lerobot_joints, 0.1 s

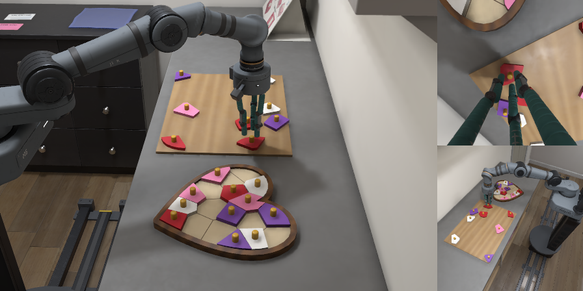R joints -19 -11 69 41 -23 80 -101, 661 312 860, 3 2 -100, -95 -30 -3, 27. Torso joints 755. Base. Camera 655 -896 1622, -6 83 -56, 100 7 0
{"j1.pos": -19.2, "j2.pos": -10.6, "j3.pos": 69.0, "j4.pos": 41.0, "j5.pos": -22.8, "j6.pos": 80.4, "j7.pos": -100.7, "grip.pos": 21, "t1.pos": 754.9, "forward.pos": 0.0, "left.pos": 0.0, "turn_left.pos": 0.0}

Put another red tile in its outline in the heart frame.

{"j1.pos": -18.6, "j2.pos": -11.5, "j3.pos": 69.2, "j4.pos": 42.6, "j5.pos": -22.1, "j6.pos": 77.7, "j7.pos": -99.4, "grip.pos": 21, "t1.pos": 754.9, "forward.pos": 0.0, "left.pos": 0.1, "turn_left.pos": 0.0}
